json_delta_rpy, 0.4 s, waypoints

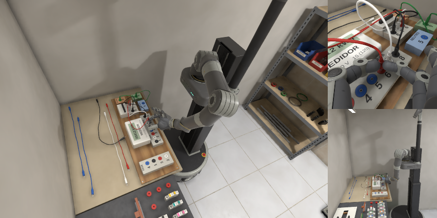R 396 7 934, 60 -67 -44, -77 -64 -6, 4, tips 0 -17 159, 30 94 176, 0 10 161, -30 94 176. Base. Camera 702 679 1952, -34 -55 -76, -91 40 11

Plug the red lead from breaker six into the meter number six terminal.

{"arm": {"position": {"x": 0.0, "y": 0.2, "z": -2.6}, "grip": 0.00, "thumb": {"thumb_x": 0.0, "thumb_y": 15.0, "thumb_z": -10.0}, "index": {"index_x": 0.0, "index_y": 0.1, "index_z": -0.1}, "middle": {"middle_x": 0.0, "middle_y": -23.0, "middle_z": -16.0}, "ring": {"ring_x": 0.0, "ring_y": 0.4, "ring_z": -0.2}}, "base": {"forward": 0.2, "left": 0.0, "turn_left": 0.0}}
